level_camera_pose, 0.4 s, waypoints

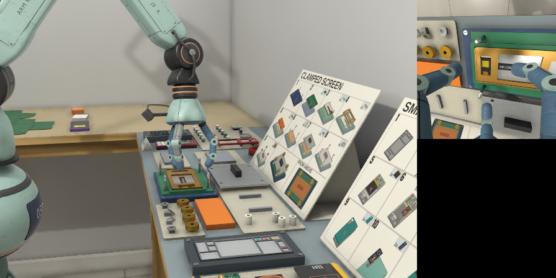R -51 334 1149, 3 97 -23, 33 20 92, 77, tips 0 -46 147, 40 23 147, -41 24 147. Base. Camera 410, 0 24 97, 100 1 0
R487584537503597477533520592077t500500500i500500500m500500500 B500500500

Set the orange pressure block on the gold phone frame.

R491583529501600492584504554075t500501500i499499500m502498500
